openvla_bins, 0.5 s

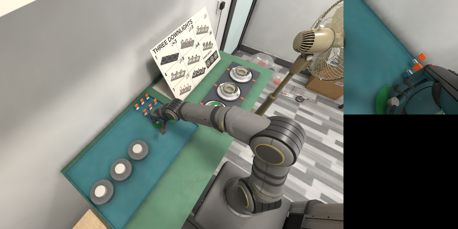R -67 34 757, 5 51 86, -80 -50 34, 11, tips 13 25 105, 21 48 107, 5 49 106. Base. Camera 688, -5 -51 -86

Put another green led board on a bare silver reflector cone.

128 127 125 128 128 128 0 129 140 125 127 123 127 128 126 126 128 128 128
